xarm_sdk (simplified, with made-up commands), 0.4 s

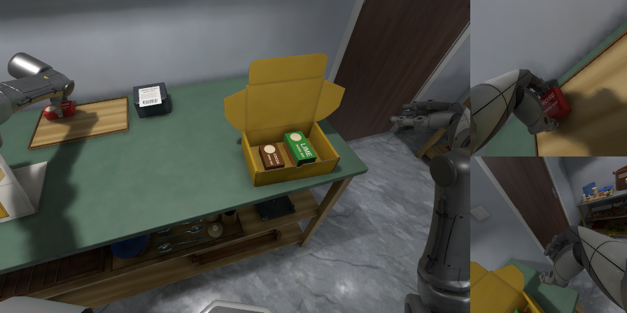R 592 -329 225, 65 59 -48, 67 -74 -1, 37, tips 14 24 134, 25 77 135, 6 78 136, -11 78 131. L 734 745 31, -12 21 -97, -87 -49 0, 51, tips 13 -17 134, 25 -83 135, 7 -84 135, -11 -85 131. Base. Camera 133 11 561, 64 8 -76, 12 -99 0
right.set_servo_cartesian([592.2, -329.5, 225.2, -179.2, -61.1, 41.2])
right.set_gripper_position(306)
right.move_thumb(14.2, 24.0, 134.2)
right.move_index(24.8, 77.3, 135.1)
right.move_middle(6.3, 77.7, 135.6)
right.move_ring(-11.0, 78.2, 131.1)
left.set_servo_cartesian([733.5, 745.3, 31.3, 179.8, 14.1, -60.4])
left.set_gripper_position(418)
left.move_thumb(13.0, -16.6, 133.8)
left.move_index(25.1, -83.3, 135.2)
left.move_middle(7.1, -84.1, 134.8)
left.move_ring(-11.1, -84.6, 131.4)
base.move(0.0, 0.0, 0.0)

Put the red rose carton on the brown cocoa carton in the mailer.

right.set_servo_cartesian([591.2, -330.0, 225.7, -179.3, -61.2, 41.2])
right.set_gripper_position(310)
right.move_thumb(14.5, 23.9, 133.8)
right.move_middle(6.3, 77.7, 135.7)
right.move_ring(-11.0, 78.7, 131.1)
left.set_servo_cartesian([709.6, 701.4, 100.1, 174.6, 17.9, -75.9])
left.set_gripper_position(295)
left.move_thumb(16.0, -55.5, 122.9)
left.move_index(23.6, -60.4, 130.0)
left.move_middle(6.2, -71.0, 132.8)
left.move_ring(-11.1, -78.8, 130.5)
base.move(0.0, 0.1, 0.0)
